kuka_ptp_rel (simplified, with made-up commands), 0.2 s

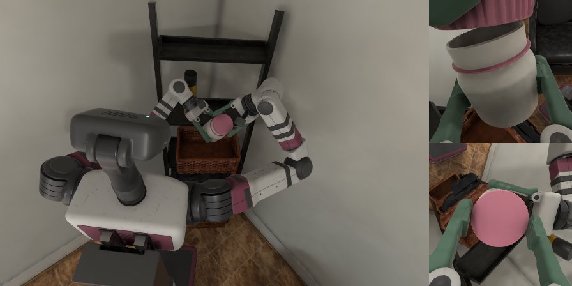R joints 52 71 123 126 -101 108, 382 -218 1351, 4 55 -84, 57 68 47, 72. L joints 66 -14 52 -114 102 -70, 404 -190 1270, -43 -75 -50, -87 50 0, 80. Torso joints 930. Camera -183 -171 2012, 58 -2 -81, 9 -99 10

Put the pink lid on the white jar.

R: PTP_REL {A1 -0.84, A2 -1.15, A3 0.97, A4 -1.23, A5 0.21, A6 0.46}
R: GRIP(59.5)
L: PTP_REL {A1 0.11, A2 0.02, A3 -0.29, A4 0.03, A5 -0.09, A6 -0.15}
L: GRIP(66.0)
